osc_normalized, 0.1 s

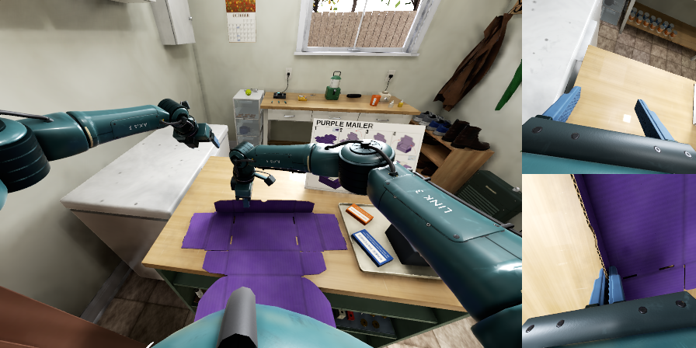R 544 5 62, 2 0 -100, -99 15 -2, 3. L 724 153 207, 59 -15 -79, -16 -98 7, 90. Base. Camera 115 -8 539, 78 -7 -63, -9 -100 0

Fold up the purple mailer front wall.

[0.001, -0.012, -0.005, 0.000, 0.000, -0.021, 1.00, 0.000, 0.000, 0.000, 0.000, 0.000, 0.000, -0.64, 0.000, 0.000, 0.000]
